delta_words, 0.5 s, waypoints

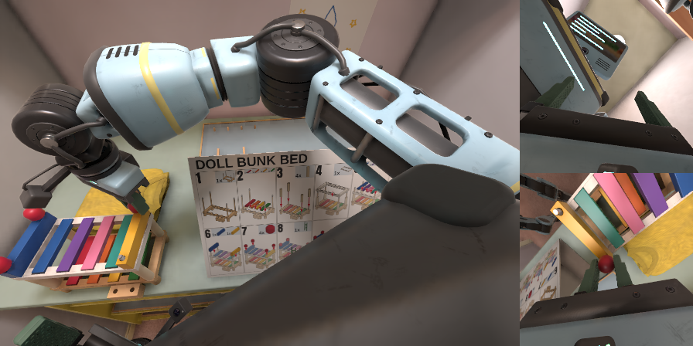R -255 369 224, 0 100 0, -92 0 39, 26. L -145 244 -10, 17 -98 10, -93 -13 35, 110. Base. Head -30 50. Camera 549, 0 76 64, 100 0 0

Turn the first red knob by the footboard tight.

R left 1 down 1 cw 62 close 26 L left 1 B500500500
